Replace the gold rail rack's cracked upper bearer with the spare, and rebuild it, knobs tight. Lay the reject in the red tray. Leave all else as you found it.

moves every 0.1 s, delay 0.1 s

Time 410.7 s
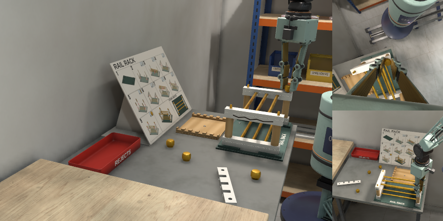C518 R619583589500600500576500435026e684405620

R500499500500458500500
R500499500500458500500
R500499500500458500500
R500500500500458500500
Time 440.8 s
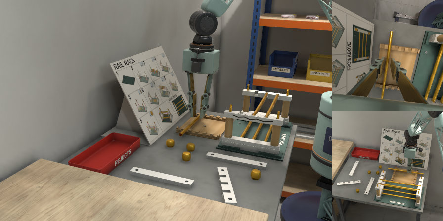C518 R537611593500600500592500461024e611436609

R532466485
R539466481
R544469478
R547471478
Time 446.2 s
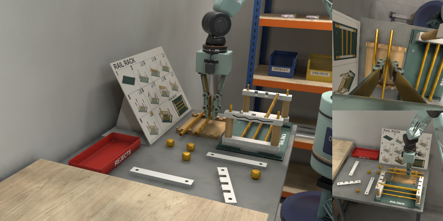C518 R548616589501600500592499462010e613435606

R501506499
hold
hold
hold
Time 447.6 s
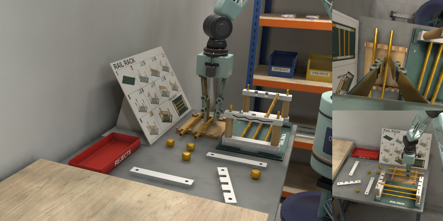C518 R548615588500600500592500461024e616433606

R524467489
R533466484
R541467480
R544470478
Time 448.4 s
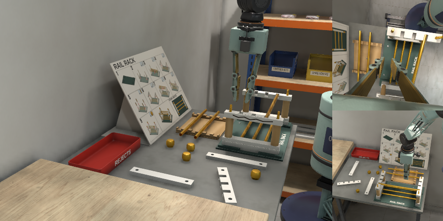C518 R579589576498600501592503461027e653414606

R546485478
R543492480
R531502484
R517510491
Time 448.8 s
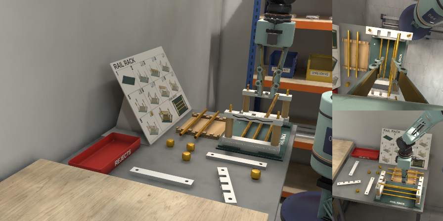C518 R597584568497600501592503461027e666410606

R506511497
R502507499
hold
R500500500
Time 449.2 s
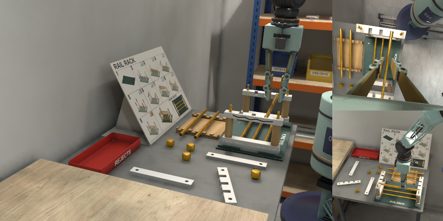C518 R600587566499600501592501461027e664411605

hold
R500503501
R499508501
R499511501
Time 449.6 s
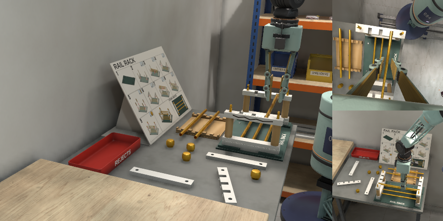C518 R600588567500600500592500461027e663411604

R499510501
R500507501500500500473
R500504500
hold
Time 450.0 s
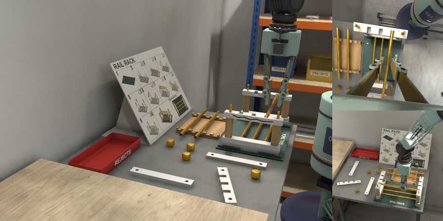C518 R600592567500600500592500461024e660412603

hold
hold
hold
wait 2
R500488500
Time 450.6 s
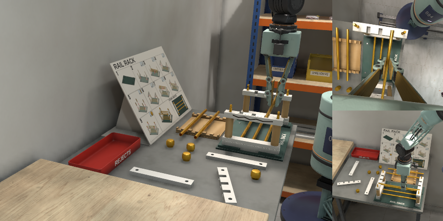C518 R600592567500600500592500461010e660412603

R500476500
R500472501
R499479500
R500488500
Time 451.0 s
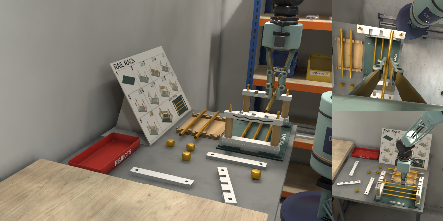C518 R600584567499600500592500461010e666410606

hold
hold
hold
R496493502
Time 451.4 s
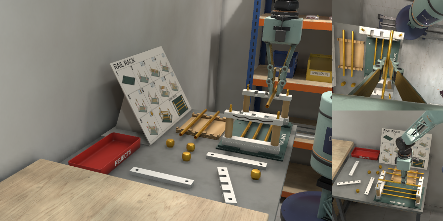C518 R600581567500600500592500461010e668409607

R491486504
R479482510
R467485515
R458492520
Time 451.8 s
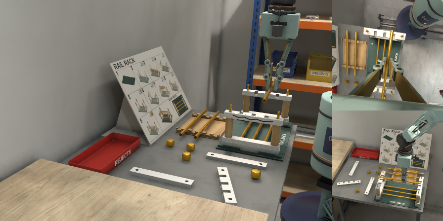C518 R594576569500600500592500462010e667409610

R454502522
R453514522
R457524521
R463534518
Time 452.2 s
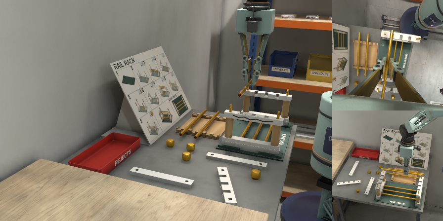C518 R577576576502600499592497461010e656413610

R470541515
R477547511
R483550508
R489551505
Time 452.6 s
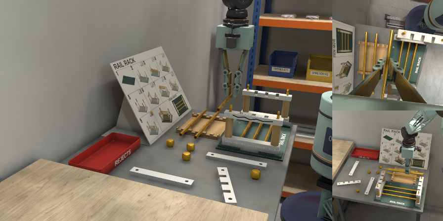C518 R563595582502600500592498461010e633423606

R495549503
R499539501
R500529500
R501518499
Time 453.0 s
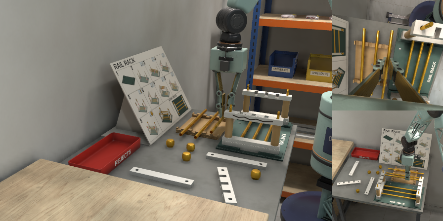C518 R560613583501600500592499461010e621431603

R501513500
R501506500
hold
hold
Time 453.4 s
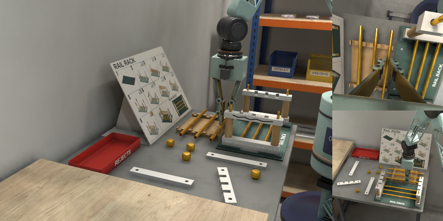C518 R560618583500600500592500461010e618432602

hold
R500500500500500500514
hold
hold
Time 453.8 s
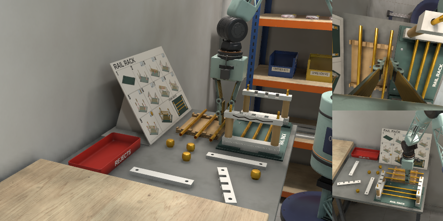C518 R560618583500600500592500461014e618432602

hold
R500496500
R500488500
R500478497500504500520
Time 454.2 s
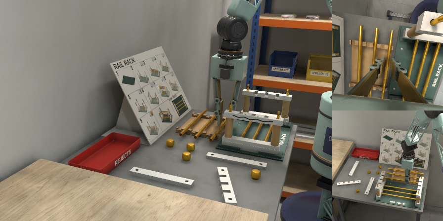C518 R560616583500600500592500461024e620431602

R501470493500510500500
R503466483500519500500
R506464473500527500500
R507466464500532499500
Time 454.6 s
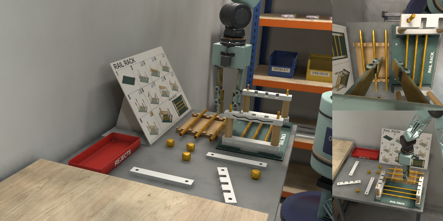C518 R562604579499600500583501444044e628426603

R507469461500534499500
R507474460499535499500
R508477460499535499500
R507481460499535499500
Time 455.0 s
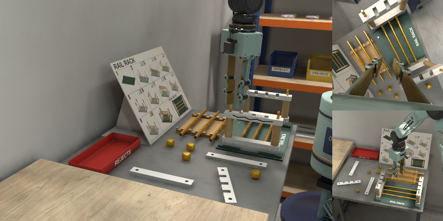C518 R566590561499600501540501408044e640421597

R507482458499534499500
R508484456499534499500
R509485453498534500500
R508491453498531500500
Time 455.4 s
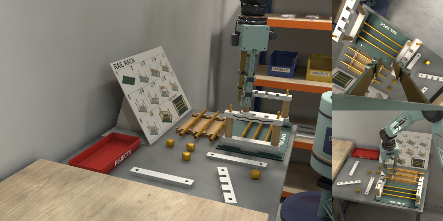C518 R570584545499600502497502400044e644421592

R508497458498525499500
R505505468498518499500
R504511482498511499500
R501512493498505500500
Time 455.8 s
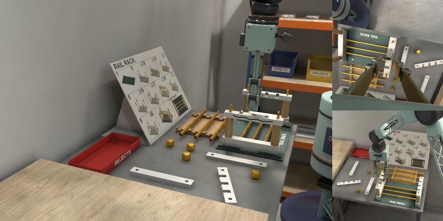C518 R573584530500600501463501407044e645423583

hold
hold
hold
hold
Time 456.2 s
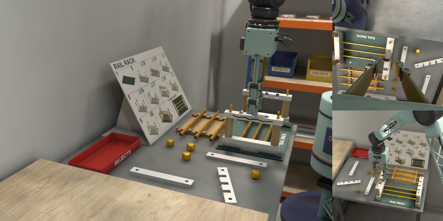C518 R573585529500600500461500408044e644423583

R501508500
R501515500
R500517499
R500512500500500500471
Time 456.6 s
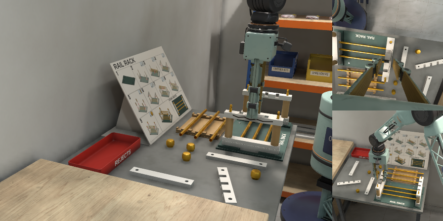C518 R574590529500600500462500408044e643424582

R500507500
hold
R500500500
hold
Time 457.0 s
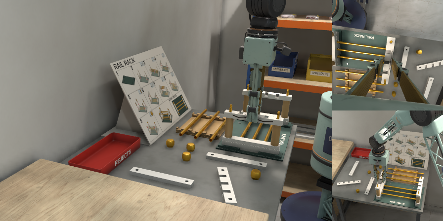C518 R574592529500600500462500408027e641426581

hold
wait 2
R500492500
R500483500
R500475500
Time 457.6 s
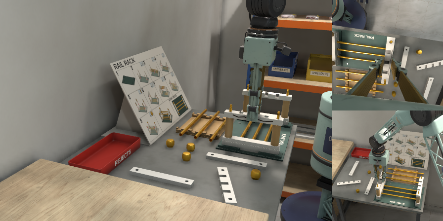C518 R574590529500600500462500408027e643424582

R499475499
R496477499501499499500
R489481499500496499500
R474489497500492500500
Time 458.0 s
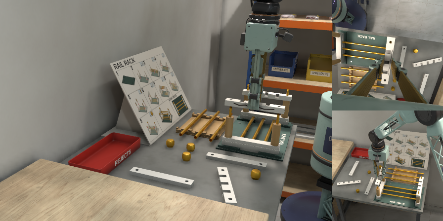C518 R572580529500600500463500407027e646422585

R460496496500489500500
R449503494500485500500
R445506494500482500500
R444508493500480502500
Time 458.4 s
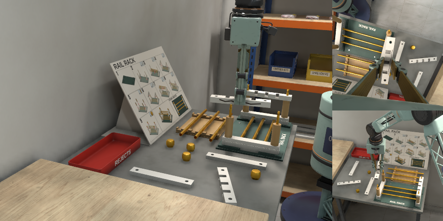C518 R556578526502600500481501402027e633430581

R443510494500478502500
R444511494499477503500
R443513494499476503500
R444513494499476503500
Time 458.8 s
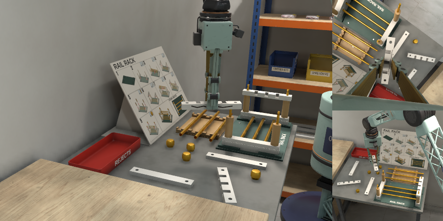C518 R536581523502600501509501400027e621439577

R444514494499475502500
R445515494499475502500
R445516494499475503500
R445516493499476503500
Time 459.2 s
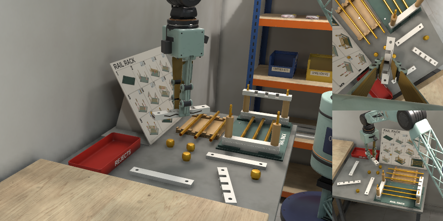C518 R510587518503600501547499412027e600459571

R444517494499476503500
R445519494499477502500
R446519494499478503500
R449519494499480503500
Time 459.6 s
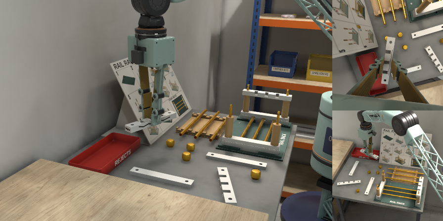C518 R488594515503600501574499433027e584481566

R453519494499483503500
R459520495499486503500
R465519496499488502500
R469518496499490502500
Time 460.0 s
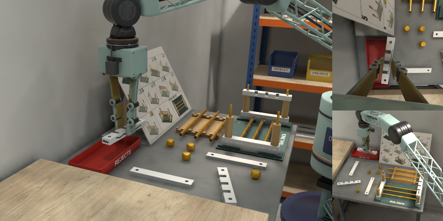C518 R470601512502600501588499453027e572505563

R477518497500493502500
R486518498500495502500
R493512499
hold
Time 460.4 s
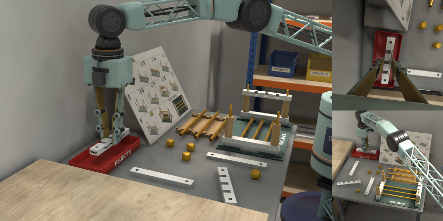C518 R462608510501600500592500461027e567518562

hold
R500499499500500500500
hold
hold
